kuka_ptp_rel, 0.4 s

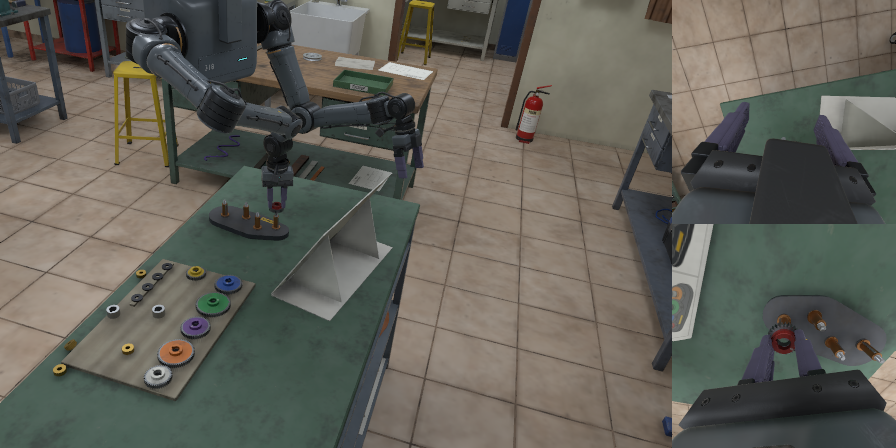R joints 78 11 -114 105 -67 -18 45, 324 -21 115, 0 0 -100, -66 -75 0, 31. L joints 24 0 11 92 -7 -96 -3, 608 310 226, 34 0 -94, 0 -100 0, 94. Torso joints 611. Base. Camera 1354 -1165 1031, -48 69 -54, 79 61 8

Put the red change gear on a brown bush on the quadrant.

R: PTP_REL {A1 -0.30, A2 -0.44, A3 -0.21, A4 -0.83, A5 0.16, A6 0.10, A7 -0.77}
R: GRIP(0.0)
